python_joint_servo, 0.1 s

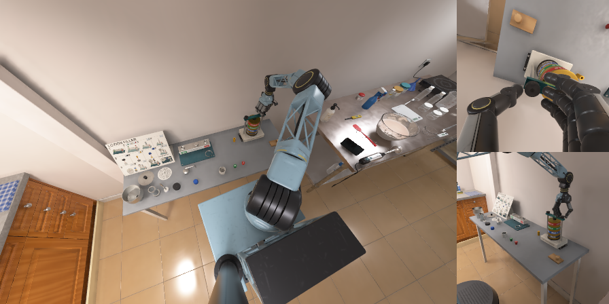R joints 51 76 38 61 -46 57 -113, 776 -477 288, 0 0 -100, -20 98 0, 38, tips 0 -32 176, 30 30 178, 0 30 178, -30 29 178. Torso joints 846. Camera 3 176 1202, 48 -20 -85, -39 -92 0
arm.servo_j([0.897, 1.328, 0.665, 1.061, -0.796, 0.991, -1.968])
arm.gripper.move(0.038)
arm.move_thumb(0.000, -0.032, 0.176)
arm.move_index(0.030, 0.030, 0.178)
arm.move_middle(0.000, 0.030, 0.178)
arm.move_ring(-0.030, 0.029, 0.178)
torso.move(0.846)

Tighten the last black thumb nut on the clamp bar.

arm.servo_j([0.922, 1.343, 0.719, 1.069, -0.860, 1.001, -2.342])
